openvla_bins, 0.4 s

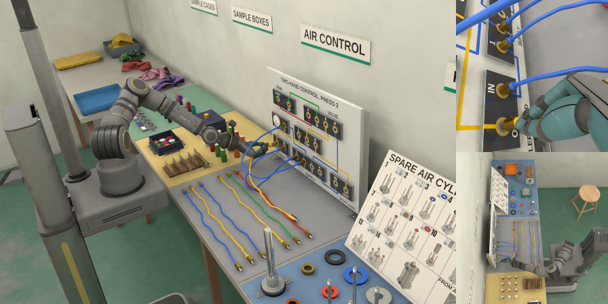R 145 -25 1676, 87 -26 43, 41 85 -31, 0, tips 10 39 104, 18 37 104, 3 40 107. Base. Camera 881, -12 -87 -48

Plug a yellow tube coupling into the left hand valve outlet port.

128 128 127 128 128 128 48 128 116 129 128 142 130 128 142 128 128 128 128
